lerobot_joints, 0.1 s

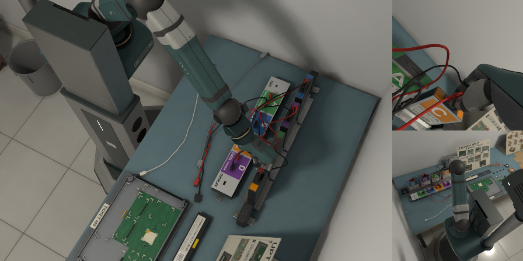R joints 106 40 97 -1 -17, -111 -628 177, -20 -8 -98, -4 -99 9, 0, tips 12 39 124, 16 56 126, 7 45 63. Torso joints 686. Base. Camera -589 -782 1431, 35 28 -89, 49 -87 -7
{"j1.pos": 105.6, "j2.pos": 39.9, "j3.pos": 97.0, "j4.pos": -0.6, "j5.pos": -16.6, "grip.pos": 0, "thumb_x.pos": 11.8, "thumb_y.pos": 38.9, "thumb_z.pos": 124.3, "index_x.pos": 16.1, "index_y.pos": 56.0, "index_z.pos": 126.0, "middle_x.pos": 6.7, "middle_y.pos": 45.3, "middle_z.pos": 63.0, "t1.pos": 685.7, "forward.pos": 0.0, "left.pos": 0.0, "turn_left.pos": 0.0}

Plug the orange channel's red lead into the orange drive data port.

{"j1.pos": 105.6, "j2.pos": 39.8, "j3.pos": 96.9, "j4.pos": -0.2, "j5.pos": -16.5, "grip.pos": 0, "thumb_x.pos": 15.7, "thumb_y.pos": 51.1, "thumb_z.pos": 120.5, "index_x.pos": 18.0, "index_y.pos": 44.0, "index_z.pos": 121.9, "middle_x.pos": 6.7, "middle_y.pos": 45.3, "middle_z.pos": 62.9, "t1.pos": 685.5, "forward.pos": -0.1, "left.pos": 0.0, "turn_left.pos": 0.0}
